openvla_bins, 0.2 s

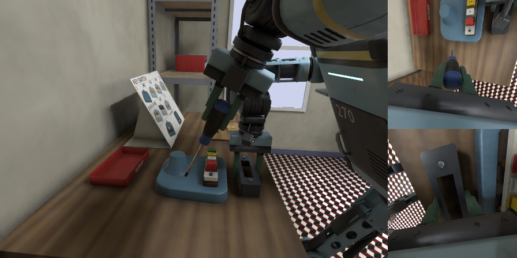R 155 127 689, -1 95 31, -100 -4 8, 49. L 43 -20 460, -38 79 49, 86 50 -14, 29. Base. Camera 364, 2 -95 -31

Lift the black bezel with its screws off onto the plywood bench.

128 130 129 128 128 128 92 128 128 128 128 128 128 0 128 128 128
